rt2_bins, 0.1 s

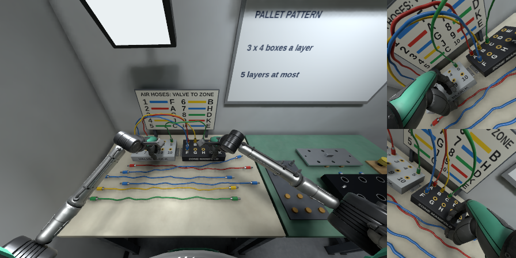R 487 -94 112, -1 7 -100, 100 8 -1, 18, tips 15 30 124, 24 63 126, 6 63 126, -10 40 66, -22 39 60. L 485 182 115, -1 -6 -100, -100 7 0, 18, tips 15 -30 124, 23 -63 125, 7 -63 125, -10 -40 66, -21 -39 59. Base. Head 0 40. Camera 90 0 616, 76 0 -65, 0 -100 0

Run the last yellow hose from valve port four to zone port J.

0 121 124 124 128 128 128 207 128 128 128 128 128 128 128 128 128 128 128 128 128 128 128 120 145 124 128 128 130 206 128 128 128 128 128 128 128 128 128 128 128 128 128 128 128 128 128 128 128 128
